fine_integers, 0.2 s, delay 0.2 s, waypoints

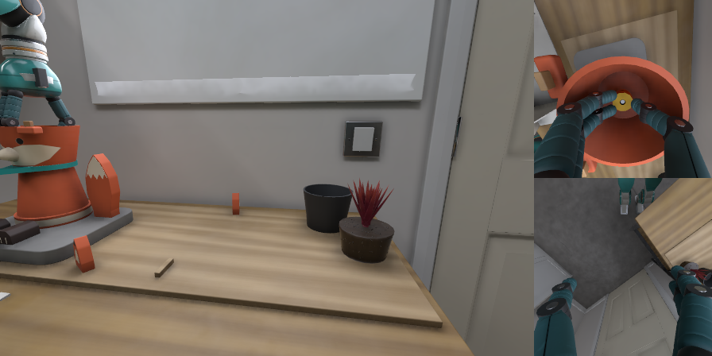R 418 -135 407, 0 0 -100, 0 100 0, 126, tips 0 -75 146, 12 74 147, -12 74 147. L 200 716 184, -1 0 -100, 93 37 -1, 19, tips 0 20 145, 12 -16 146, -12 -16 146. Base. Head 46 13. Camera 173 67 227, 68 70 -22, 72 -70 0
41797,-13508,40703,32,31391,1,12610,0,-7489,14558,1151,7364,14674,-1151,7364,14674,19950,71609,18383,-17611,-25897,53,1904,0,1977,14516,1152,-1643,14623,-1151,-1632,14591,0,0,0,8005,2262

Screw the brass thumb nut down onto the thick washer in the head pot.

41786,-13509,40767,11,31421,9,12610,0,-7487,14560,1152,7360,14675,-1151,7360,14675,19989,71587,18242,-23698,-20443,145,499,0,1575,14399,1151,-1177,14456,-1152,-1375,14513,7,0,-3,7983,2264
